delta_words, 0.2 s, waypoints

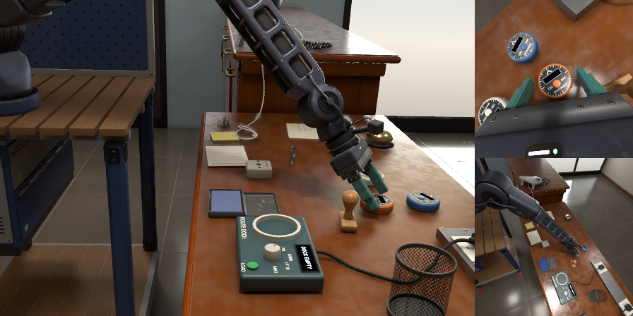R 306 440 954, 57 78 -27, -43 0 -90, 86. Camera 1209, 1 36 93, 100 -3 0

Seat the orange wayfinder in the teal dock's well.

R right 1 down 1 tipaway 0
